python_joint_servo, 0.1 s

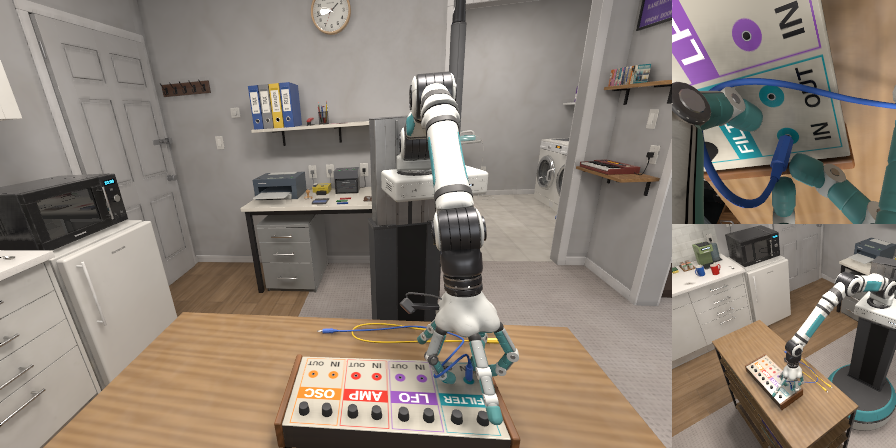R joints 14 61 67 9 42 -115, 764 -149 68, 20 5 -98, -9 99 4, 34, tips 0 -38 140, 113 -37 129, 7 10 133, -15 21 133, -113 -36 129. Torso joints 788. Base. Camera 1172 -397 505, -94 7 -33, 10 99 -7
arm.servo_j([0.246, 1.062, 1.169, 0.155, 0.730, -2.015])
arm.gripper.move(0.034)
arm.move_thumb(0.000, -0.038, 0.140)
arm.move_index(0.113, -0.037, 0.129)
arm.move_middle(0.007, 0.010, 0.133)
arm.move_ring(-0.015, 0.021, 0.133)
arm.move_little(-0.113, -0.036, 0.129)
torso.move(0.788)
base.move(0.000, 0.000, 0.000)

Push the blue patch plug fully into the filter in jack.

arm.gripper.move(0.030)
arm.move_thumb(0.000, -0.034, 0.138)
arm.move_middle(0.006, 0.008, 0.132)
arm.move_ring(-0.013, 0.017, 0.131)
arm.move_little(-0.112, -0.036, 0.129)
